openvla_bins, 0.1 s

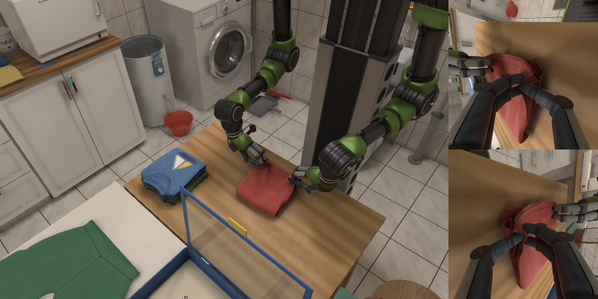R 131 55 1171, 66 74 14, 44 -22 -87, 0, tips 0 -7 141, 12 7 143, -12 6 143. L 240 108 1110, -51 14 85, 61 76 24, 0, tips 0 3 140, 12 -6 144, -12 -7 144. Base. Camera 909, -5 -71 -70

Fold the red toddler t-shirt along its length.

128 128 128 126 129 127 0 128 128 128 128 128 128 128 128 128 128 128 127 129 127 129 0 128 128 128 128 128 128 128 128 128 128 128 128
